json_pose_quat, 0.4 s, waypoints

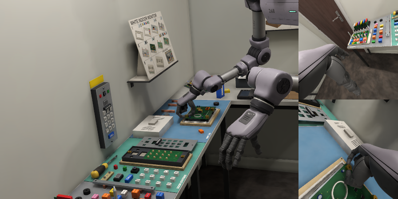R 366 -398 29, 0 0 -100, 91 -41 0, 6, tips 12 30 108, 22 57 110, 5 45 64, -12 42 56, -28 39 51. L 592 425 223, 0 0 -100, -100 0 0, 96, tips 15 12 123, 26 -105 124, 5 -106 125, -16 -106 122, -40 -102 103. Base. Camera 1113 1197 706, -31 -90 -30, -93 36 -11
{"right": {"position": [0.366, -0.398, 0.029], "rotation": [0.000, -0.841, -0.541, -0.002], "gripper": 0.006, "thumb": [0.012, 0.030, 0.108], "index": [0.022, 0.057, 0.110], "middle": [0.005, 0.045, 0.064], "ring": [-0.012, 0.042, 0.056], "little": [-0.028, 0.039, 0.051]}, "left": {"position": [0.592, 0.425, 0.223], "rotation": [0.000, -0.707, 0.707, 0.000], "gripper": 0.096, "thumb": [0.015, 0.012, 0.123], "index": [0.026, -0.105, 0.124], "middle": [0.005, -0.106, 0.125], "ring": [-0.016, -0.106, 0.122], "little": [-0.040, -0.102, 0.103]}, "base": [0.000, 0.000, 0.000]}

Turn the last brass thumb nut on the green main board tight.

{"right": {"position": [0.367, -0.397, 0.029], "rotation": [0.000, -0.609, -0.793, 0.000], "gripper": 0.013, "thumb": [0.013, 0.025, 0.109], "index": [0.023, 0.065, 0.110], "middle": [0.005, 0.044, 0.066], "ring": [-0.012, 0.042, 0.058], "little": [-0.027, 0.039, 0.053]}, "left": {"position": [0.593, 0.425, 0.223]}}
